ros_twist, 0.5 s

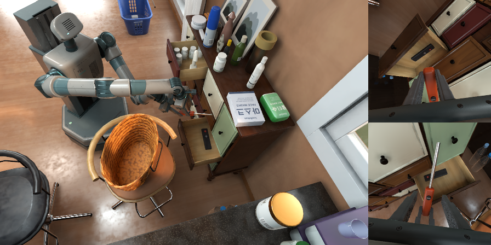R 808 121 372, 31 27 -91, 21 -95 -22, 66. L 754 133 277, 67 31 -68, -20 95 24, 29. Camera 1054 -608 1443, -18 50 -85, 87 49 10

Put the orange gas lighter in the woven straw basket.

right_twist: {linear: {x: 0.000, y: -0.001, z: 0.002}, angular: {x: 0.00, y: 0.00, z: 0.00}}
right_gripper: {position: 0.066}
left_twist: {linear: {x: 0.003, y: 0.000, z: -0.001}, angular: {x: 0.00, y: 0.00, z: 0.00}}
left_gripper: {position: 0.020}
